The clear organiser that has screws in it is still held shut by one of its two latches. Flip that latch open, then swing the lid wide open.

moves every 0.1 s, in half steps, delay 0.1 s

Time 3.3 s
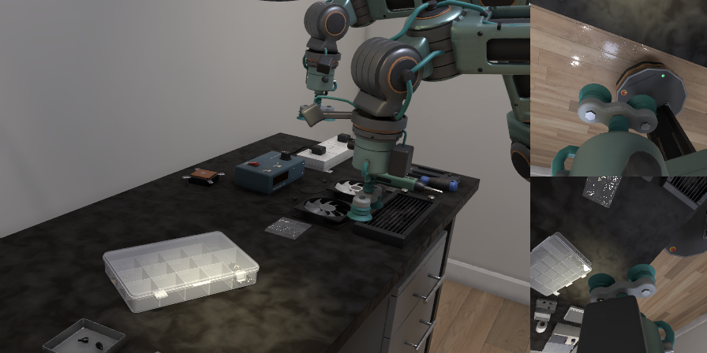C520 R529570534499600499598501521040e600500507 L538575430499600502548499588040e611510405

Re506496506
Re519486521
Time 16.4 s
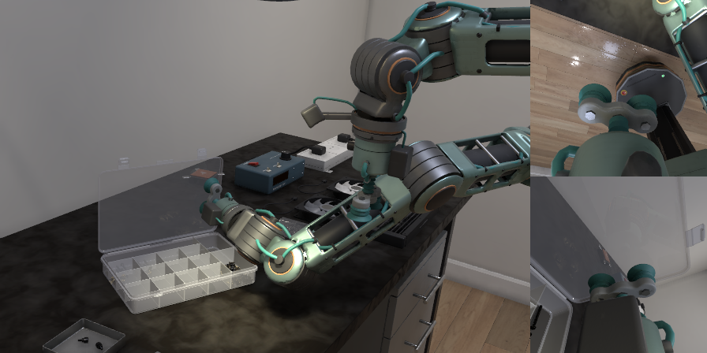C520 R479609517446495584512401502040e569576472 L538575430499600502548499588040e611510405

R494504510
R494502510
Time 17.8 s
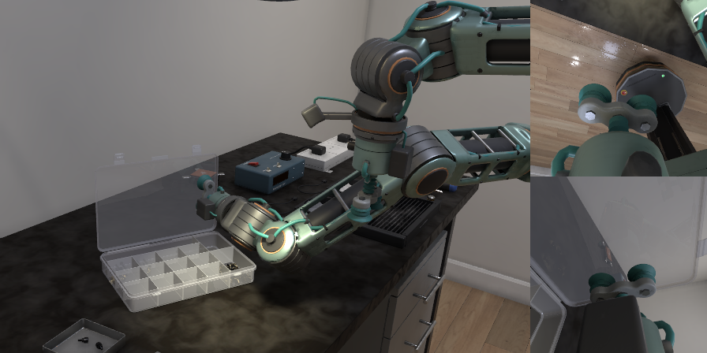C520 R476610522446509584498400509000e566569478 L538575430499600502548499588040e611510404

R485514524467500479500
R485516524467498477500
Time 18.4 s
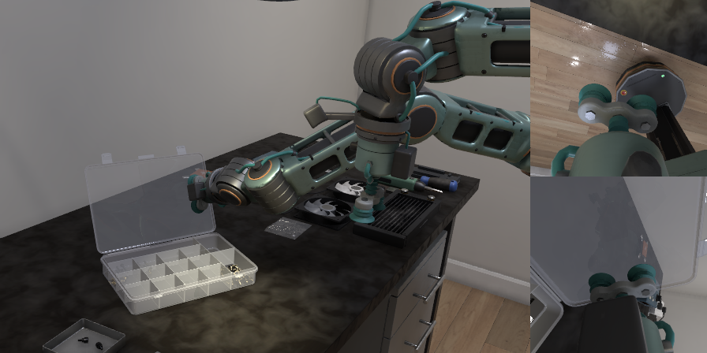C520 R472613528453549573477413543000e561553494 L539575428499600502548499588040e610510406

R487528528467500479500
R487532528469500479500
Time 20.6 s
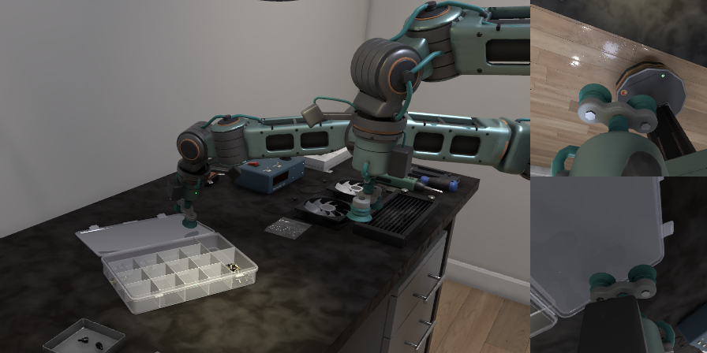C520 R465629538484596525451471582040e554570519 L538575430499600502548499588040e611510404

R539422481510498506500
R553412474512500508500
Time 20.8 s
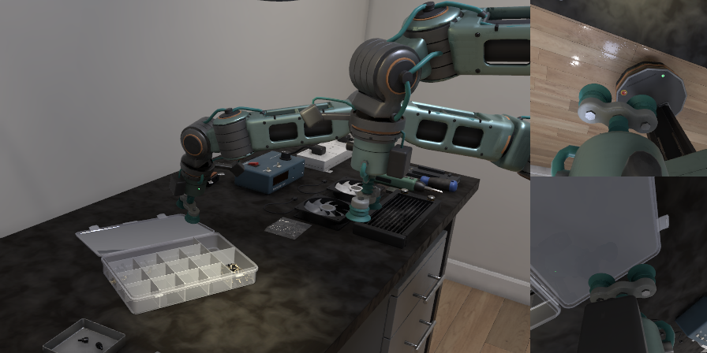C520 R467625537482595527452468582040e555560518 L538576430499600501548499588040e611510404

R563410468514500508500
R565418466514500508500
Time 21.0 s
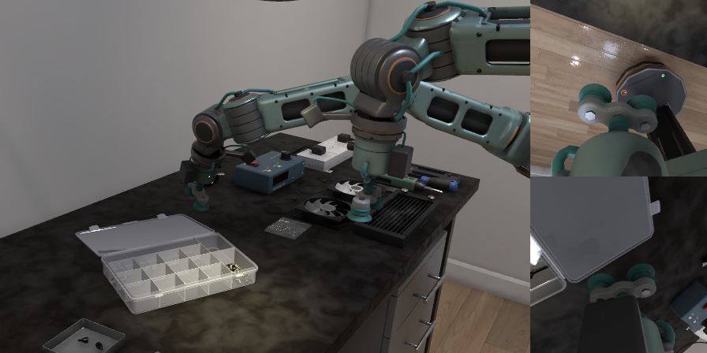C520 R473615534479593531453463580040e559545517 L538575430499600502547499588040e611510404

R559432470512502506500
R547450477510502504500
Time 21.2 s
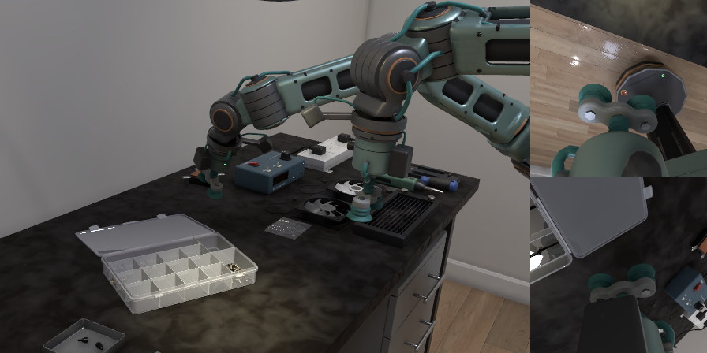C520 R480606530476590535454457578040e565533515 L538575430499600502548499588040e611510404

R526472487
hold
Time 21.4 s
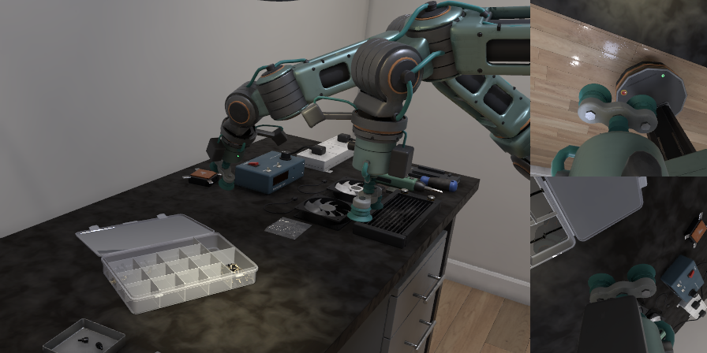C520 R485601528474588539455453576040e570526514 L538575430499600502548499588040e611510404

hold
R500502502500500500500
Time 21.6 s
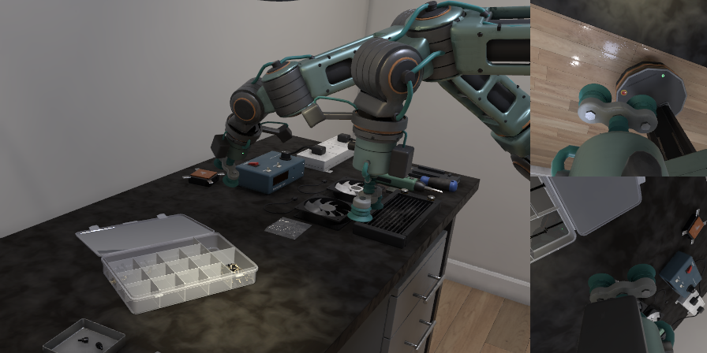C520 R486599527475588539455453576040e571525513 L538575430499600502548499588040e611510404

hold
hold
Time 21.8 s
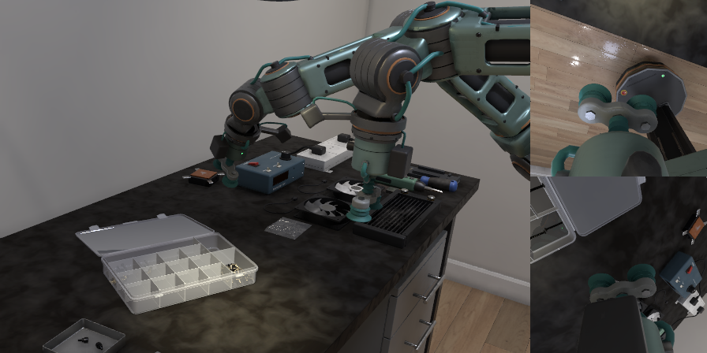C520 R486600527475588539455453576040e571525513 L538575430499600501548499588040e611510404

hold
hold
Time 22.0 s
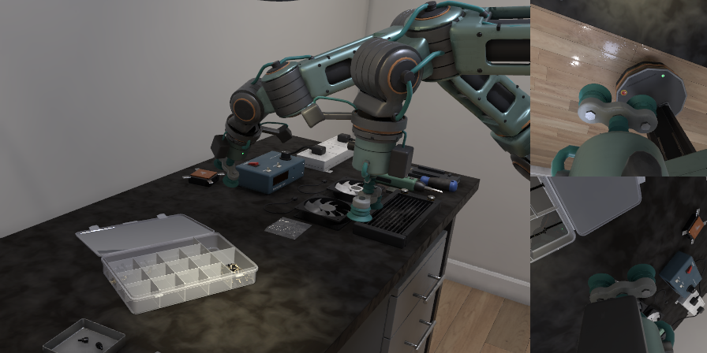C520 R486600527474588539455453576040e571524513 L538575430499600502548499588040e611510404

hold
hold
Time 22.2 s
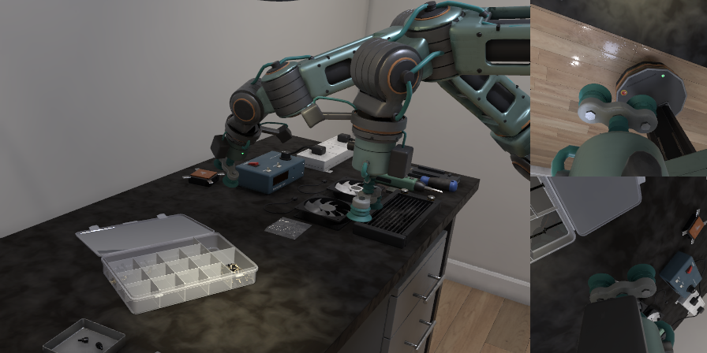C520 R486600527475588539455453576040e571525513 L538575430499600502548499588040e611510404

hold
hold
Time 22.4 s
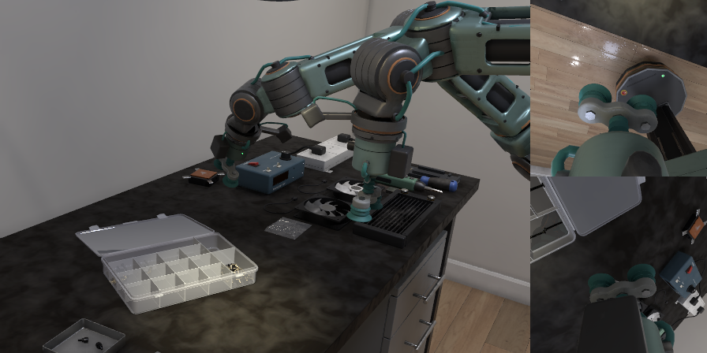C520 R486600527475588539455453576040e571525513 L538575430499600502548499588040e611510404

hold
hold
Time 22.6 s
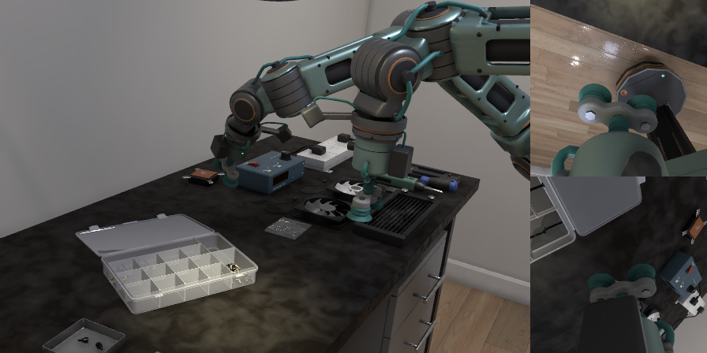C520 R486600527475588539455453576040e571525513 L538575430499600502548499588040e611510404

done
